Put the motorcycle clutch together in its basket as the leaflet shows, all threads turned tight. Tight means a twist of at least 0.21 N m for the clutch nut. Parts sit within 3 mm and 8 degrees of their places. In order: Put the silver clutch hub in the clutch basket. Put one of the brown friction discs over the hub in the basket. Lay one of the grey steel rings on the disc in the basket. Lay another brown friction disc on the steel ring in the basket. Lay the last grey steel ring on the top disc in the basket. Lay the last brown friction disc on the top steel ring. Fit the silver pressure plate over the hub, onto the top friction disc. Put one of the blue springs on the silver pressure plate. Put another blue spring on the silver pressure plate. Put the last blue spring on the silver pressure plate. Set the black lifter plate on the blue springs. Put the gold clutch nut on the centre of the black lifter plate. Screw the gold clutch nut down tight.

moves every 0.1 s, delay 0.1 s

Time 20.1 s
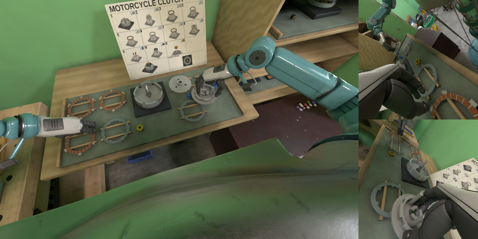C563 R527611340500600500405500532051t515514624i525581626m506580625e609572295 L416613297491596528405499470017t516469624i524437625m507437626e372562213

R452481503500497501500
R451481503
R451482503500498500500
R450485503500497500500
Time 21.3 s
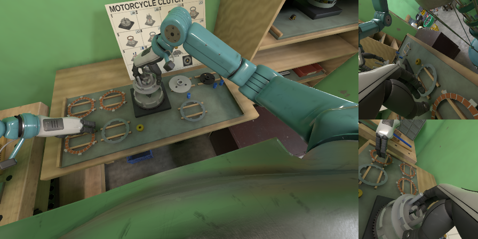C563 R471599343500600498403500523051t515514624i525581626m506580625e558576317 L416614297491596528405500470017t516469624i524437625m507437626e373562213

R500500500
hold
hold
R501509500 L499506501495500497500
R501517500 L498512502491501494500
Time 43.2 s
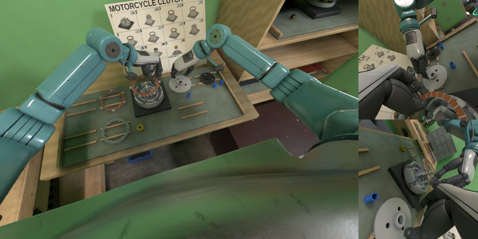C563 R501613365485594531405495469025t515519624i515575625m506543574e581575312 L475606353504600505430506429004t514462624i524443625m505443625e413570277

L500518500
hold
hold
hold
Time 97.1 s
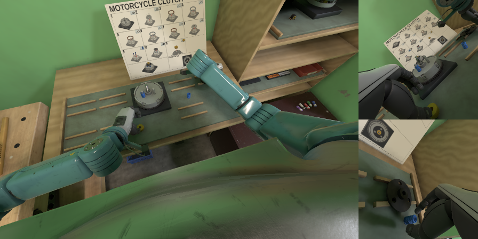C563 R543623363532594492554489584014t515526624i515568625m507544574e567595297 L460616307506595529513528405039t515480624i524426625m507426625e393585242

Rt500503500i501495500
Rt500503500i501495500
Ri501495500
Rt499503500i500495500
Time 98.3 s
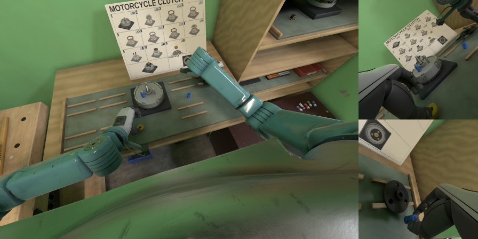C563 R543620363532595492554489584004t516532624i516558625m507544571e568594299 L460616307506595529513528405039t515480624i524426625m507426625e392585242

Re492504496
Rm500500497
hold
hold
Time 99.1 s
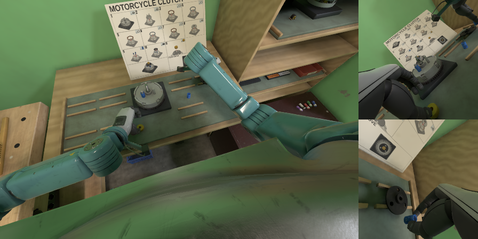C563 R539616362532594495545489589004t516532624i516558625m507544565e564596297 L460616307506595529513528405039t515480624i524426625m507426625e392585242

R473490495499481500500
R473489495499481500500
R473489495499481501500
R473490495500481501500
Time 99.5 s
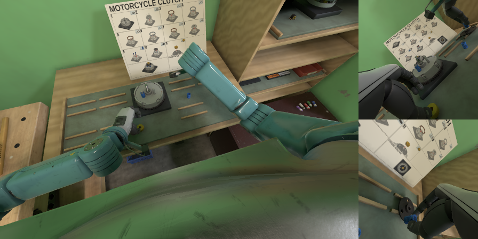C563 R526610360533594504516490598004t516532624i516558625m507544565e563596298 L460616307506595529513528405039t515480624i524426625m507426625e393585242

R473490495500481500500
R473490495500481500500
R473489496499481501500
R474489495499481501500e499495507
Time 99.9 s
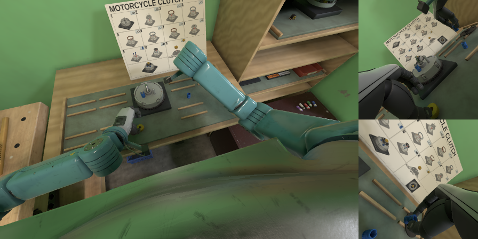C563 R515606358530594513488490599004t516532624i516558625m507544565e562595299 L460616307506595529513528405039t515480624i524426625m507426625e393585242

R474489495500481500500
R474490496500481500500
R473490496499481501500
R473489495499481501500
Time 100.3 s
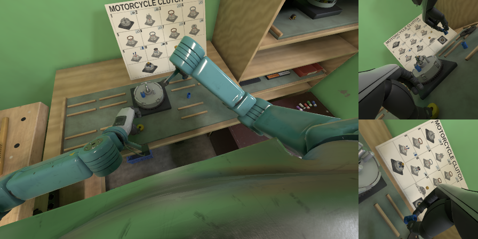C563 R505602357526595519465491593004t516532624i516558625m507544565e561593301 L460616307506595529513528405039t515480624i524426625m507426625e392585242

R474490495500481500500
R474491495500481500500
R473492496499481501500
R473493496499481501500
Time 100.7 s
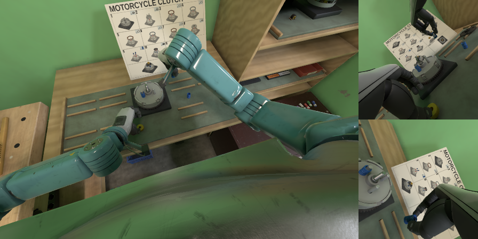C563 R492598355519595525438492578004t516532624i516558625m507544565e558590304 L460616307506595529513528405039t515480624i524426625m507426625e392585242

R474495496500481501500
R475497495500481500500
R475498496499481500500
R474499496499481501500
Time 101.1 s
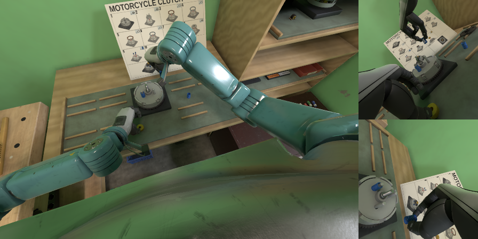C563 R481596353511595529419492558004t516532624i516558625m507544565e555588306 L460616307506595529513528405039t515480624i524426625m507426625e392585242

R474500496500481501500
R474501496500481500500
R475502496500482500500e496488510
R478504497500484501500e500486512
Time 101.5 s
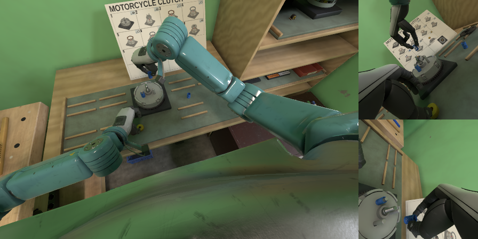C563 R469596351503595531406492534004t516532624i516558625m507544565e551585309 L460616307506595529513528405039t515480624i524426625m507426625e393585242

R488511498499490501500e503493506
R495516499
R499513499500499500500
hold
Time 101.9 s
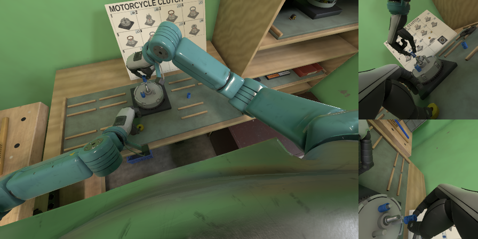C563 R465600351499595530403492522004t516532624i516558625m507544565e552582311 L460616307506595529513528405039t515480624i524426625m507426625e393585242

hold
hold
R500503501499500501500
R500506502498500501500
R500510501
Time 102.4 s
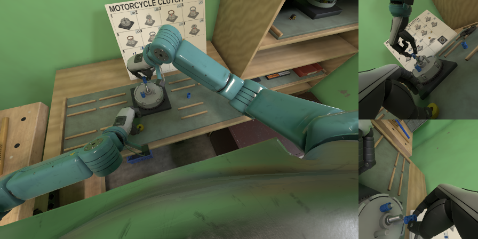C563 R465602351498595530403491522004t516532624i516558625m507544565e552583311 L460616307506595529513528405039t515480624i524426625m507426625e393585242

R500512500
R500515500
R500516500
R500514500
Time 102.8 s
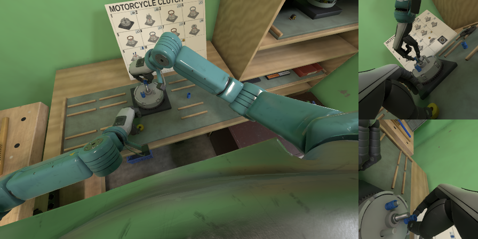C563 R465607351498596529403491522004t516532624i516558625m507544565e553585309 L460616307506595529513528405039t515480624i524426625m507426625e393585242

R500510500
R500505500
R500502500
hold
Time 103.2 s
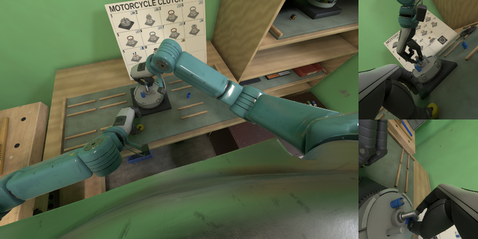C563 R464611351498596529403491522004t516532624i516558625m507544565e553586308 L460616307506595529513528405039t515480624i524426625m507426625e392585242

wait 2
Rt500504499i500496499
Rt500501500i500499500
Rt500499500i500501500
Rt500498500i500501500
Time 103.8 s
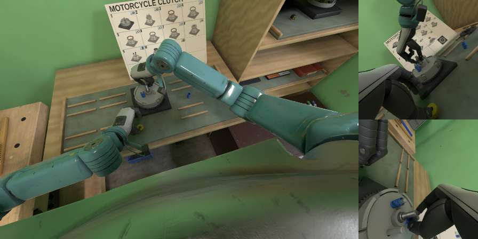C563 R464611351498596529403491522004t515532624i516559625m507544565e553586308 L460616307506595529513528405039t515480624i524426625m507426625e393585242

Rt500498500i500502500
Rt500497500i500503500
Rt500497500i500504500
Ri499505500m500500502
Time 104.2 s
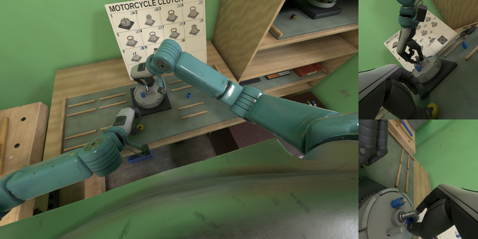C563 R465611351498596529403491522008t515530624i516561626m507544565e553586308 L460616307506595529513528405039t515480624i524426625m507426625e393585242

Ri499504500
Rm500499507
R500498500
R501490500t500499501i500501500m499500504
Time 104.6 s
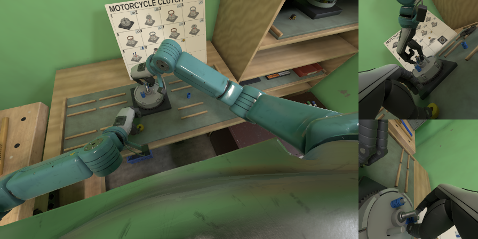C563 R465611351498596529403491522012t515528624i515566626m507544567e553586308 L460616307506595529513528405039t515480624i524426625m507426625e393585242

R503482500500501501500t500498501i500502500m499500502
R510482500499507503500m500500502
R518486499499514505500m500500502
R523490498498517507500m500500502
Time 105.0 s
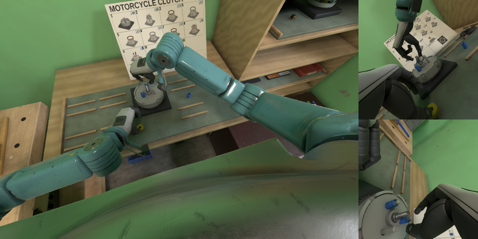C563 R465606351497596529403490523014t515526625i515567626m506543572e554586309 L460616307506595529513528405039t515480624i524426625m507426625e393585242

R525491498498518507500
R526492498498518507500
R525492498499518507500
R525493498499518506500
